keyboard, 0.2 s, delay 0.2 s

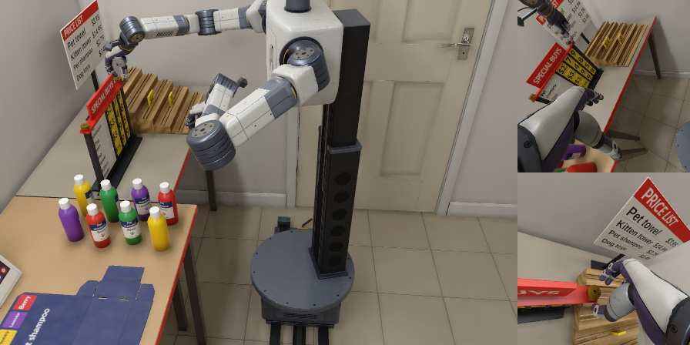R -549 800 1656, 0 100 0, -84 0 54, 47, tips 15 16 125, 24 78 125, 6 77 125, -9 41 65, -21 38 55. L -189 855 1355, -1 100 0, 74 0 -67, 96, tips 15 12 123, 21 -106 124, 4 -106 125, -13 -107 122, -28 -104 102. Base. Camera 1855, -1 61 79, 100 2 0

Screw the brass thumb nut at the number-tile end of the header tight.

R> a4 s4
